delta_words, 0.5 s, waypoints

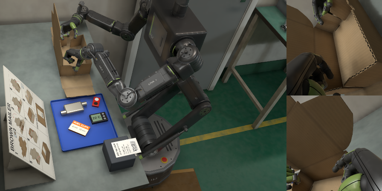R -179 1235 1470, 27 21 -94, -96 -1 -28, 31, tips 26 16 124, 17 81 126, 6 43 73, -10 41 65, -21 39 59. L -140 1246 1262, -35 91 -21, 54 1 -84, 16, tips 17 -25 106, 17 -69 108, 7 -44 74, -10 -39 64, -22 -39 59. Base. Camera 2112, 14 73 66, 98 -19 0

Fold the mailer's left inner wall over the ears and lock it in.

R right 2 down 8 tipaway 0 open 6t489495500i499500500m500500500r500500500l500500500 L right 46 up 46 near 53 tipaway 18 ccw 22 tipright 10 close 1t500500500i500500500m500500499r500499502l500500500 B500500500
